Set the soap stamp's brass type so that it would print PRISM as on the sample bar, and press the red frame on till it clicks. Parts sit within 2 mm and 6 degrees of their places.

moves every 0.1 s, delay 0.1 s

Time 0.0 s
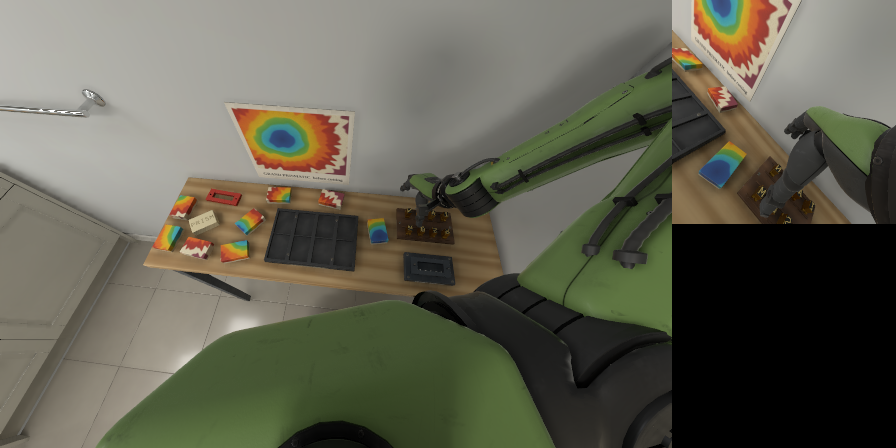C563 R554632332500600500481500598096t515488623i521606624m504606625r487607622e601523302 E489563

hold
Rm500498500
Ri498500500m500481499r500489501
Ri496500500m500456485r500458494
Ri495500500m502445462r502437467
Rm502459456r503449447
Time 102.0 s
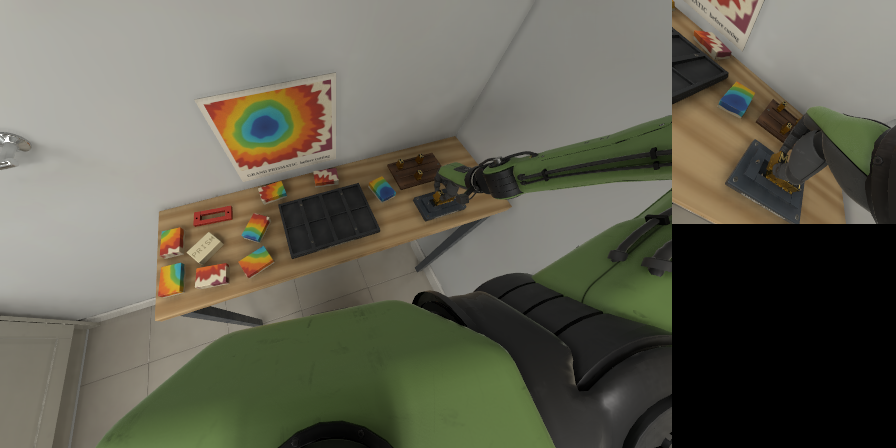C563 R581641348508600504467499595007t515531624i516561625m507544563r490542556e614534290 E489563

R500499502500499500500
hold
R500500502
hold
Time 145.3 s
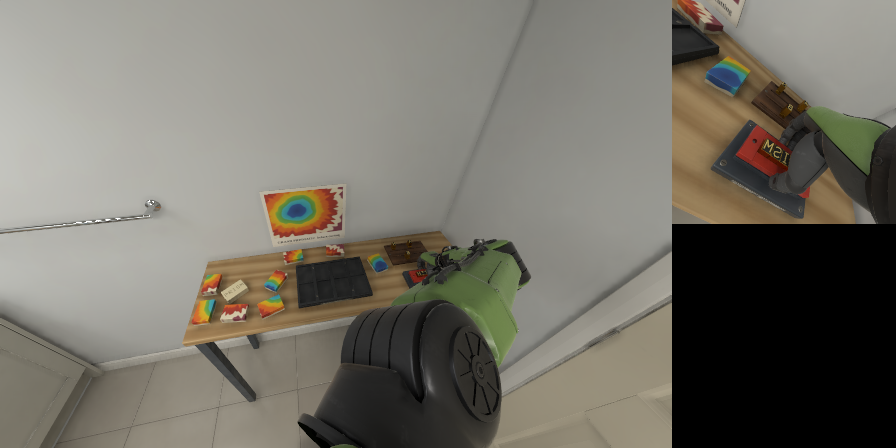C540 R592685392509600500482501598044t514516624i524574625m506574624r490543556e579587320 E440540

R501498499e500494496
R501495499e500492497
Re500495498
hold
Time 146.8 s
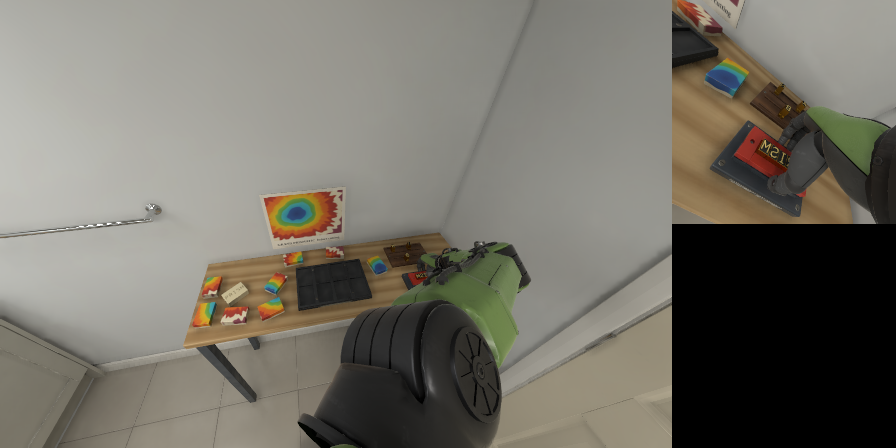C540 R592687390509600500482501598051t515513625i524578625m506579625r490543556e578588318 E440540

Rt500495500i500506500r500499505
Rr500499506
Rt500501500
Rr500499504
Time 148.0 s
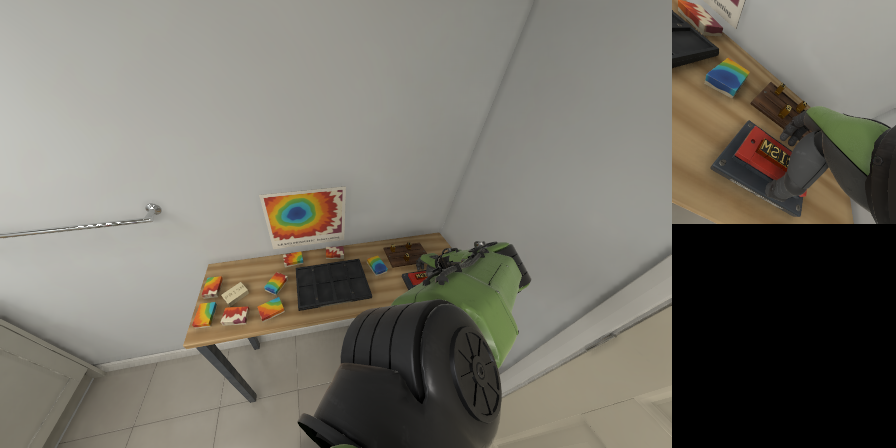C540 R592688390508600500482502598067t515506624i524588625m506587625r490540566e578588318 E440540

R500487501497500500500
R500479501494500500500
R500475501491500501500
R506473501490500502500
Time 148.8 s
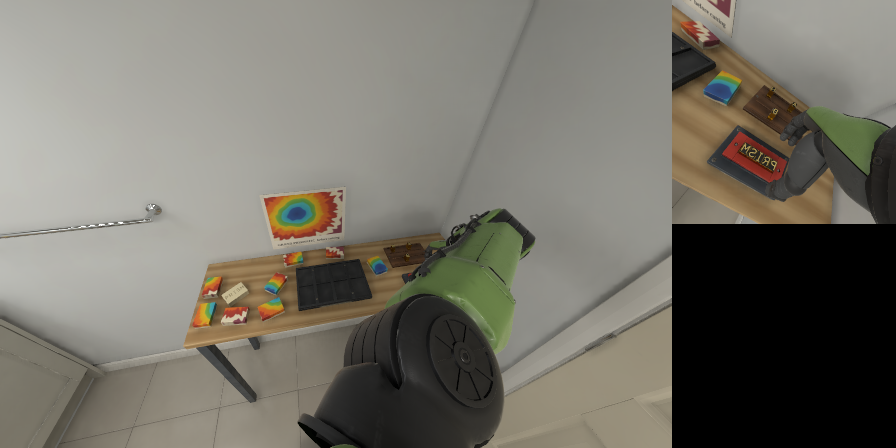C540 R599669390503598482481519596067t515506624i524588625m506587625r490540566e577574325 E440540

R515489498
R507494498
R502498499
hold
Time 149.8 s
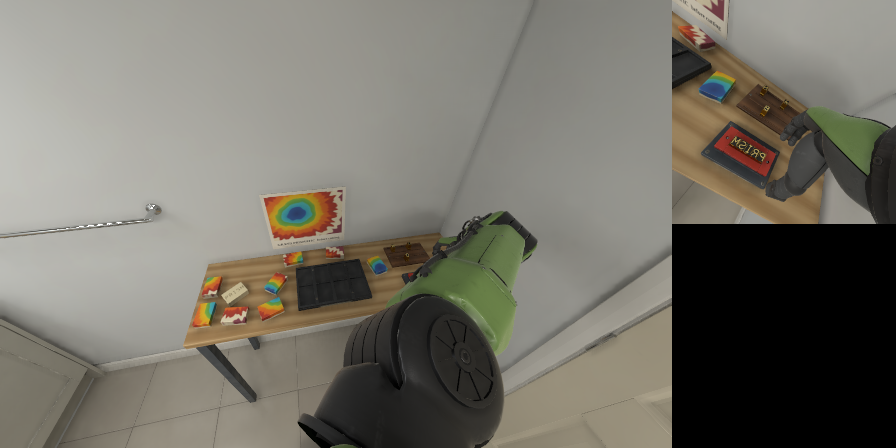C540 R603666389502598481481519596067t515506624i524588625m506587625r490540566e577575325 E440540

done
